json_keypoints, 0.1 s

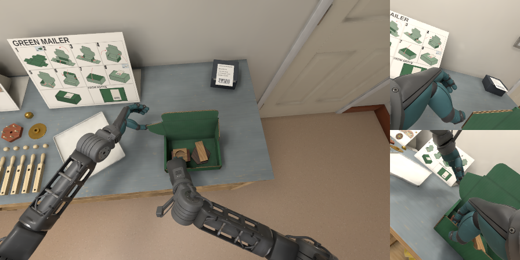R 337 73 881, 16 4 -99, 95 28 17, 11, tips 15 34 124, 21 59 125, 4 59 125, -12 58 122. L 527 183 950, 25 -75 -61, -95 -31 0, 56, tips 15 -11 124, 21 -82 125, 4 -82 125, -12 -82 122. Base. Head 0 69. Camera 216 0 1617, 36 0 -93, 0 -100 0
{"right": {"points": [317.2, 67.9, 999.5, 322.2, 68.9, 878.6, 351.2, 77.4, 883.8], "thumb": [15.2, 33.6, 124.2], "index": [20.9, 59.4, 125.4], "middle": [3.9, 59.3, 125.5], "ring": [-12.5, 57.9, 122.0]}, "left": {"points": [497.4, 272.8, 1023.5, 491.3, 170.9, 949.8, 563.5, 194.7, 950.1], "thumb": [15.1, -11.0, 124.1], "index": [20.9, -82.2, 125.2], "middle": [4.5, -81.8, 124.9], "ring": [-12.3, -82.5, 121.8]}, "base": [0.0, 0.0, 0.000], "head": [-0.001, 1.200]}

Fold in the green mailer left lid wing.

{"right": {"points": [317.2, 68.3, 999.8, 325.6, 70.4, 879.5, 347.8, 76.9, 883.5], "thumb": [15.2, 37.5, 124.2], "index": [20.9, 55.8, 125.3], "middle": [3.9, 54.3, 125.5], "ring": [-12.5, 51.9, 122.0]}, "left": {"points": [498.2, 266.0, 1023.6, 492.1, 164.2, 949.9, 564.2, 187.9, 950.2], "thumb": [15.4, -10.7, 124.0], "index": [20.9, -82.4, 125.2], "ring": [-12.7, -82.4, 121.6]}, "base": [0.0, -0.1, 0.000], "head": [0.002, 1.199]}
